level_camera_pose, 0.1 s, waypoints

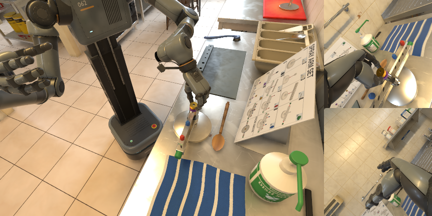R -269 180 310, 94 -11 32, 30 -18 -94, 96, tips 17 -13 122, 29 106 123, 6 107 125, -18 107 121. L 83 514 447, 0 100 -1, -62 1 79, 11, tips 16 -29 123, 25 -68 124, 6 -44 74, -13 -40 65. Base. Camera 1529, -7 76 64, 100 9 0
R433545327594489532530482406096t500500500i500500500m500500500r500500500 L521629362500600499438501579011t500500500i500500500m500500500r500500500 B500500500

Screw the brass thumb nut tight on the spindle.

L521628362500600499438501579001t504474491i498524492m500500496r500500496
